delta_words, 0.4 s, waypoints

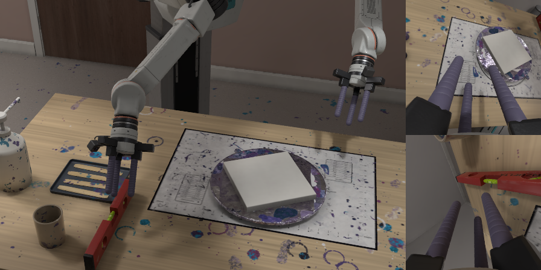R -193 942 1088, -7 67 -74, -41 66 63, 49. L 433 905 1377, -28 64 -71, -92 -38 2, 58. Camera 1063, 1 58 82, 100 -2 0

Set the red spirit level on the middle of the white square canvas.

R left 32 down 28 near 15 tipnear 1 cw 7 tipleft 2 L up 1 away 1 tipaway 0
